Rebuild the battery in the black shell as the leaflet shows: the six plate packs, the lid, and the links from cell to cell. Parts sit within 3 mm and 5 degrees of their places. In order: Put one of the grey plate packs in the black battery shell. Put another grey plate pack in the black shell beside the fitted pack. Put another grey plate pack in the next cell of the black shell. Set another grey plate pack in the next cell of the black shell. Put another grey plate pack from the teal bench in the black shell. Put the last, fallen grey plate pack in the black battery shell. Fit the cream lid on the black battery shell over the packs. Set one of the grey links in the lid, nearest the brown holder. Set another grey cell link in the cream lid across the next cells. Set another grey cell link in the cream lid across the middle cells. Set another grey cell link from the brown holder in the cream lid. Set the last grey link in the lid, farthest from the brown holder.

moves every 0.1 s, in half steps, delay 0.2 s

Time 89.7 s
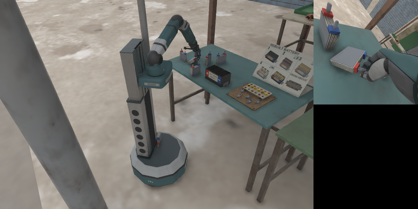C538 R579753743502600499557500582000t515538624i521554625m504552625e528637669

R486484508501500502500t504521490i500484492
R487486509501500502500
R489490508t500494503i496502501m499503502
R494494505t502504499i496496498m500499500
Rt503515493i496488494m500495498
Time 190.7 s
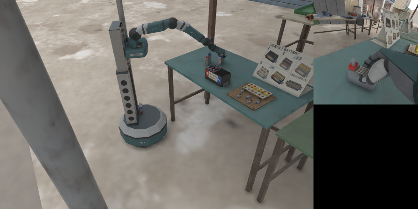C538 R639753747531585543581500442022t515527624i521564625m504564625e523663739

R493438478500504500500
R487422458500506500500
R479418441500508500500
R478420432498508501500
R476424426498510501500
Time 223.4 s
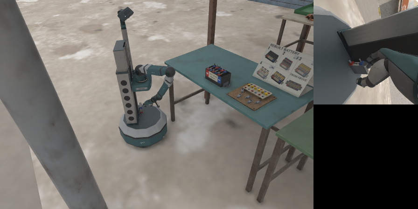C538 R448882738493585552400494497045t515516624i521577626m504577626e512757696

R500526503504494499500t500474499i500527499m500523501
R500532503506492498500t500481498m500519499
R501534504505490496500
R502534503503490498500
R502534503504490499500
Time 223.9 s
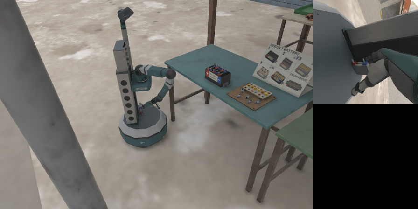C538 R448889739491583555401496491096t515489623i521605624m504605625e514765697

R501534504506490498500
R500536503505490496500
R500536503505490496500
R500534503504492499500
R496532505504492499500
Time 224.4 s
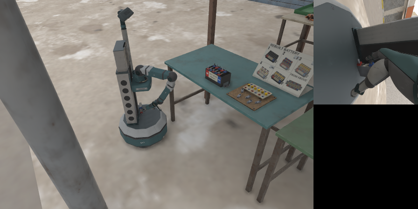C538 R448898740488581558402498482096t515488623i521605624m504606625e516773701

R490530507505492496500
R485528511503492498500
R478522511502494499500
R475518513502496499500
R472512513502496499500
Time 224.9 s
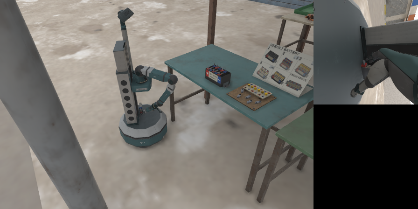C538 R445907742484579560404500474096t515488623i521605624m504606625e517785705

R472510513
R475506510
R483504507
R491502504
hold
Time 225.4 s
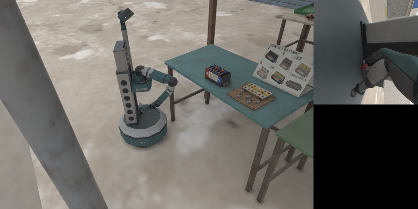C538 R438909745483578560404501472096t515488623i521605624m504606625e516790706

hold
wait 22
R496500501500498500500
R491502504500496500500
R485502506500494500500
R482504506
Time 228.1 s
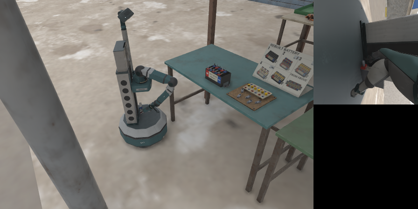C538 R437910746483578560404501471096t515488623i521605624m504606625e517792707

R488510507500502500500
R492514506500508500500
R496514505500510500500
R500512503500508500500
R506508501504506502500
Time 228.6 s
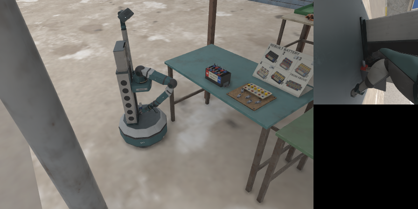C538 R434912748484578561404501474096t515488623i521605624m504606625e515796705

R510502500510504503500
R513500498508504501500
R516502495506506501500
R516502495506510501500
R518502494508510501500
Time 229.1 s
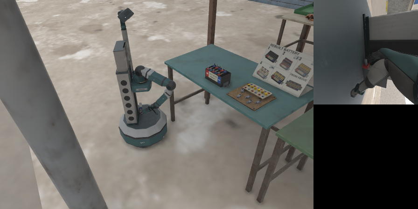C538 R436913748486574565402501478096t515488623i521606624m504606625e512797700

R517502493511510502500i500497501
R517502493511510502500
R515502494513508501500i500495502
R511502495513508501500
R509502496514508502500i501494502
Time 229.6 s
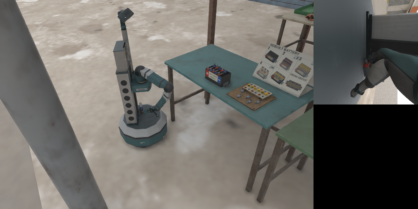C538 R441913746492567574401501488096t515488623i521609623m504606625e505796689

R509502496516506501500
R506502498514504499500i501494502
R504502499510504500500
R503502498
R502502499502500499500i500494501
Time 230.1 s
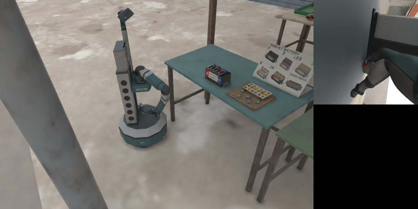C538 R443913746495557582400501494096t515488623i522607624m504606625e499798683

hold
hold
Ri500493502
Ri500492503
Ri500490503
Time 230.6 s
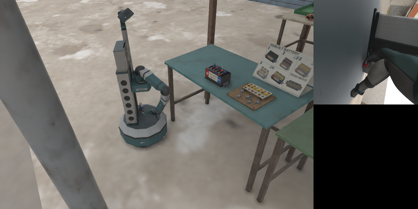C538 R443913746495556582400501494096t515488623i521604624m504606625e498799683

R500500500
hold
hold
Ri500494501
Ri500493501
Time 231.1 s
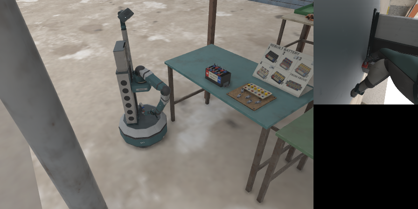C538 R443913746495556582400501494096t515488623i521599626m504606625e498799683

Ri500494501
hold
hold
Ri500495501
hold
Ri500494501
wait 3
Ri500494501
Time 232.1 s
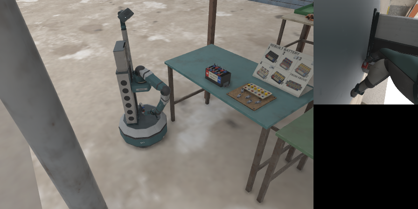C538 R443913746495556582400501494096t515488623i521596626m504606625e498799683

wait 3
R500500500t500502500i500493502m500498500
R498496501493498500500t500517501i500501500m500487500
R494490502484494499500i500504499m500487500
R492486503479492498500t500514500i500506498m500487500
R490482503476490498500t500513500m500487500
R491484501476490498500t500512500m500488500
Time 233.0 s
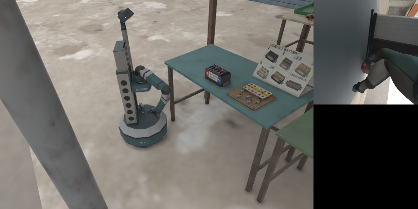C538 R442912746494561579400501492079t515502624i521596627m504596625e501797685

R491486501480492497500t500506500m500488500
R491488501488494497500t500504500m500495500
R492492503494494499500t500498500i500499500m500499500
R492496503498492501500t500505500i500493501m500499500
R491498504501492502500t500502500i500495500m500498500
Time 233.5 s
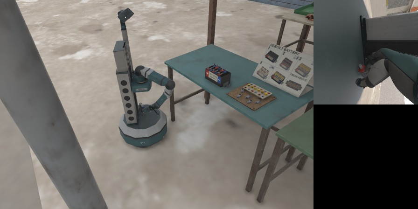C538 R440909746490575565401501483059t515515624i521600625m504578625e511791696

R491498504503492500500i500488500
R491498504503492500500i500490499
R492498503503492500500i500489500
R492496503503492500500t500499500i500493500
R491496504503492500500t500510498i500495500m500496499
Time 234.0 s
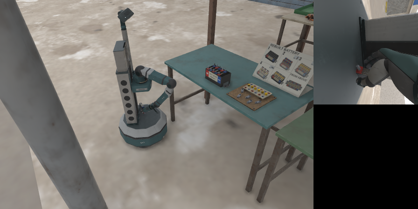C538 R437908747484574565403500476050t515517624i521587625m504577625e514791701

R491498504503492500500t499500500i501496500m499500500
R490498503501492502500t500503500i500496500m500499500
R491496501501490502500t500495501i500497500m500502501
R492496503504492502500
R492498503504492502500
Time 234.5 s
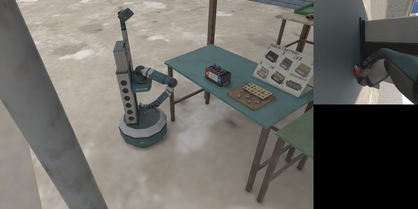C538 R435907748479573565405500469042t515520624i521578625m504576625e516792706

R494498502
R496498501500498500500
hold
R500500500
hold
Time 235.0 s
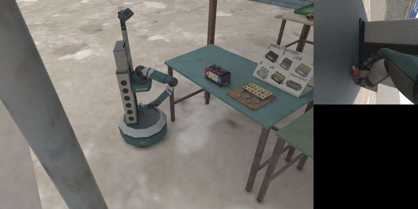C538 R433907748474571565407500463044t515517624i521577625m504577625e517793710

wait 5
R498500501504500502500
R496500505508502504500
R496500508514504505500
R495500511516506505500
R494502512518506507500
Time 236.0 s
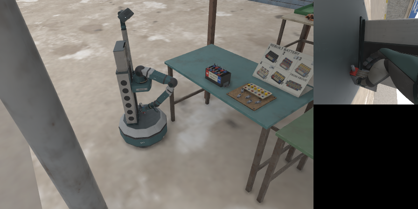C538 R432907749474568568407500464045t515517624i521577625m504577625e516794708

R494502512518504507500
R492502513519504506500
R492504513519504506500
R494504512519504506500
R494502512519504506500
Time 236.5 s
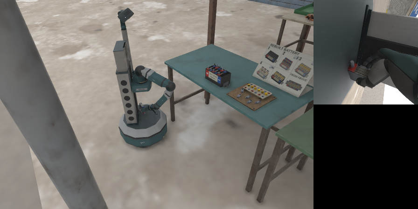C538 R430906753473553580405500469045t515517624i521577625m504577625e511799700

R494502509515504504500
R496502508510502503500
hold
hold
R500502500500500500500
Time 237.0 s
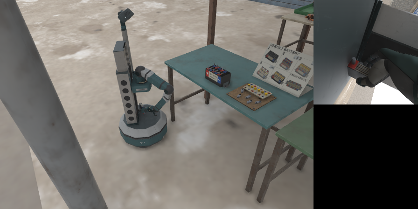C538 R429907756474541587404500471045t515517624i521577625m504577625e506805695

hold
R500500500t500505500i500495500m500495500
hold
Rt500505500i500495500m500495500
Rt500504500i500495500m500495500
Rt500504500i500495500m500495500
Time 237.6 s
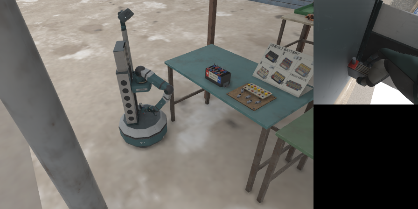C538 R429907756474541587404500471036t515521624i521573625m504572625e506805695

Rt500504500i500495500m500495500
Rt500504500i500495500m500499500
Rt500504500i500495500
Rt500505499i500497499m500497499
Rt501515496i500491497m500493498
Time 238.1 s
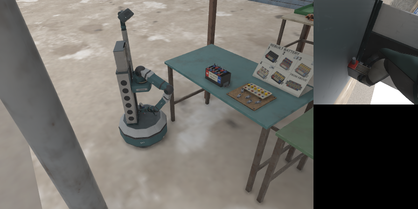C538 R429907756474541587404500471026t515526625i521566626m504568626e506805695

Rt502525491i499484494m500490496
Rt503527490i499483494m500489496
Rt503527490i499482494m500488496
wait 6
R500498500
R500496500
R500492500
R500488500
R500488500
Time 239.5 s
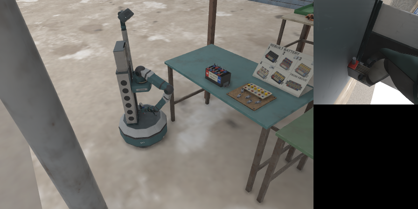C538 R429907756474541587404500471022t515528624i520565625m504566625e506805696

R500488500
R500490500t499527490i500481493m501490496
R502490499
hold
hold
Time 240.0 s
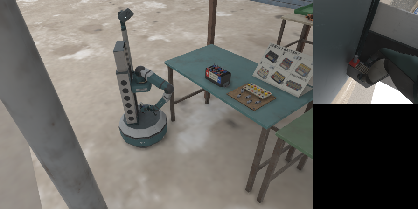C538 R429904756474541587404500471022t518528624i520565625m504565625e507803695

hold
R503496498
R506494495498500497500
R511490492494502492500
R516488488490502490500t497527490
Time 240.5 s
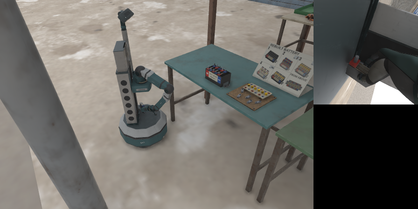C538 R429904755474542587404500471022t518528624i521565625m504565625e507801695

R521486485489502488500
R524484482488502487500
R526484481487502485500
R526484481487504485500
R526484481488504484500
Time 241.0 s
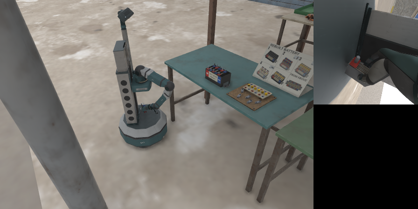C538 R435901752481553582404508472022t516528624i521565625m504565626e509790693

R526486481487502482500
R526486481487502482500
R526486481488502484500
R526486481488502484500
R527488480490500483500
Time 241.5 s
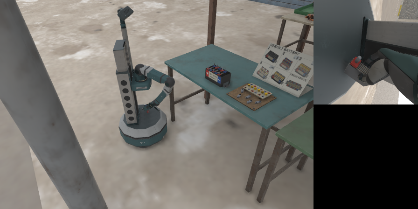C538 R442898747491565576406519473022t516528624i521565625m504565626e509780692

R527488480489500481500
R527488480489500481500
R527488480490500483500
R527488480491500481500
R529490479491498481500
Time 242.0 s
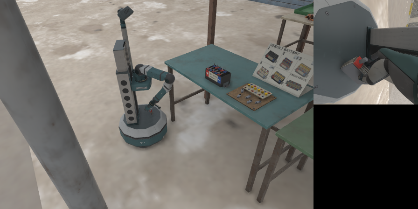C538 R450896741504574567410531471022t515528624i521565625m504566626e510771691

R529492479491496481500
R529492479491496481500
R530492476491496481500
R530494476491494481500
R528494477491494481500
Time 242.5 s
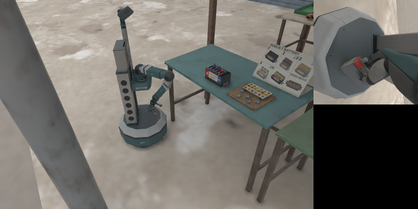C538 R458895735515578561417544465022t514528624i521565625m504566626e509764690

R526494478493496483500
R520494480493496488500
R515494487496498491500t502526490
R509496491497498492500
R502496496
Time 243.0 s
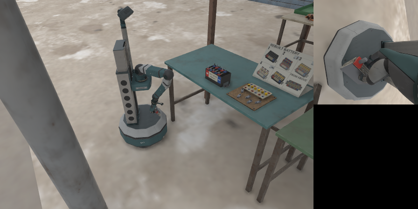C538 R467894729525579555427553457022t514528624i521565625m504566626e507759688

hold
hold
hold
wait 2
R498496497
hold
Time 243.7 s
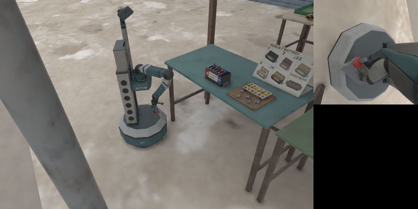C538 R467894728526580554428554456022t514528624i521565625m504566626e507759688

hold
hold
R502496496500498497500
R505494494500494497500
R510492493502490496500
R513492491501486494500
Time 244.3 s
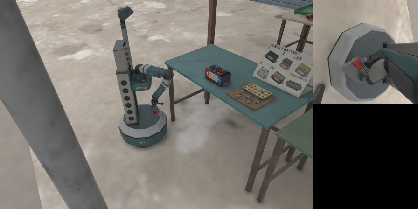C538 R468894728527579555429555455022t514528624i521565625m504566626e507759687

R517490485501482492500t503526490
R520488480503476490500
R525488477502470489500
R528486474501468487500
R532484472501466487500
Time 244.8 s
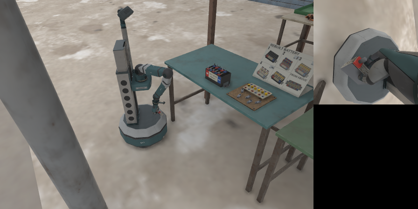C538 R472892725522577559440559446022t515528624i521565625m504566625e506755688

R530484470501466487500
R529484469499466488500
R528480470499466488500
R526478468499466488500
R526478468496466488500
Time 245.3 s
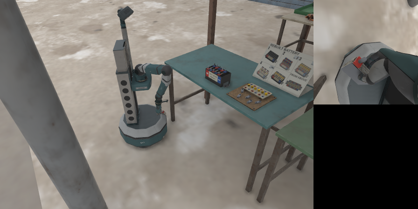C538 R480889719510576564467564430022t515529624i521565625m504565625e504747688

R525476467496466488500
R525474467495466489500
R527472466495466489500
R526472468493466490500
R526470468493466490500
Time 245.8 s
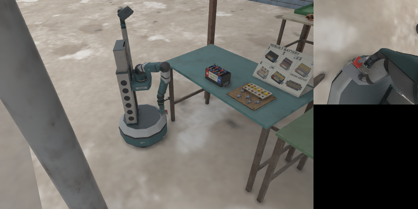C538 R488883710496579562502562421022t515528624i521565625m504565625e500737688

R524468468491466491500
R525468467490466490500
R525468467489466491500
R524466468490466493500
R524464468490466493500
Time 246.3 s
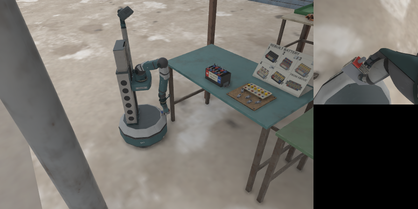C538 R494876700484585551533553422022t515528624i521565625m504565625e495727690

R525460467487468492500
R527456466486468491500
R527452466484470492500
R528448464484472492500
R528444464483474490500
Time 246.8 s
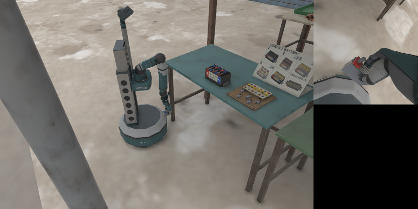C538 R501866690476592532560540431022t515528624i521565625m504565625e489717694

R527442466481478491500
R524442468484482492500
R525440470484484492500
R525440470483484490500
R523440471481486491500
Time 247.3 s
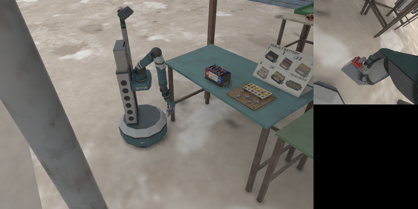C538 R507853680478597513575525439022t515528624i521565625m504565625e483708699

R523440471481486491500
R523442471482488493500
R520448473485488493500
R518452477485490493500
R514462482488492494500
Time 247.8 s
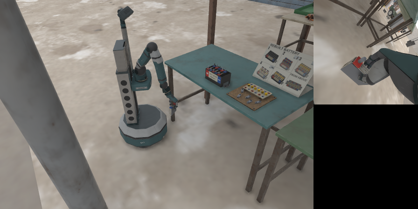C538 R514838671485599493584509447022t515528624i521565625m504565625e475699706

R511470485490494497500
R506478488493496498500
R502484493496498498500
R502490499
hold
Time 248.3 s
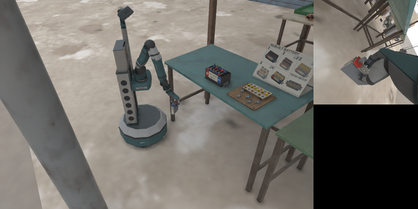C538 R518829666490598481588500453022t515528624i521565625m504565625e471696710

hold
hold
R500494500
R500488500e497492502
R500480500e497484502
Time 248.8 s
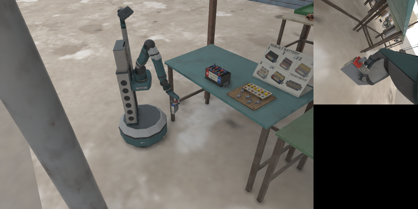C538 R518829666490598481588499453022t515528624i521565625m504565625e471695710

R497474500498498501500e498476501
R497468500e498470501
R500462500500500500500e498464501
R500456500e497458502
R500450500e495454506
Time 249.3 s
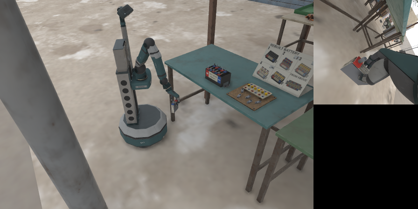C538 R518824666490598480589500454022t515528624i521565625m504565625e471691710

R498442501e488450511
R500446500e490452510
R500454500e495458504
R500458500e498460501
R498456501e497458502
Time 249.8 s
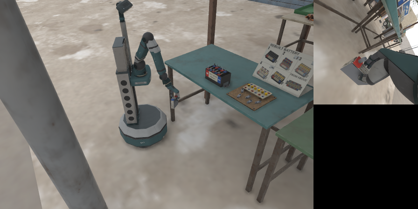C538 R518811666490598480589500453022t515528624i521565625m504565625e470679711

R498454501e495458504
R500456500e497458502
R500456500e497458502
R500456500e497458502
R500456500e498458501
